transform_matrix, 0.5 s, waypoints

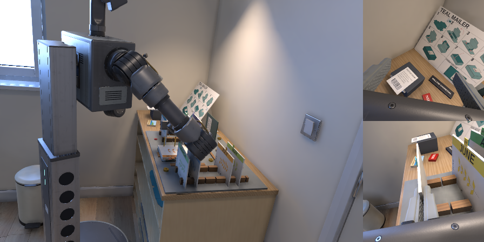R 462 -7 123, 39 85 -34, 91 -42 0, 4. L 584 342 320, 85 20 -49, 24 -97 2, 110. Base. Camera -417 -1123 652, 62 71 -33, 77 -62 12
right matrix: 0.140 0.909 0.393 0.462 0.310 -0.417 0.855 -0.007 0.941 0.002 -0.340 0.123; gripper: 0.004
left matrix: 0.472 0.236 0.850 0.584 0.132 -0.972 0.196 0.342 0.872 0.019 -0.489 0.320; gripper: 0.110
base: 0.000 0.000 0.000

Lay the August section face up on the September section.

right matrix: 0.197 0.869 0.453 0.453 0.144 -0.483 0.864 -0.015 0.970 -0.105 -0.220 0.209; gripper: 0.000
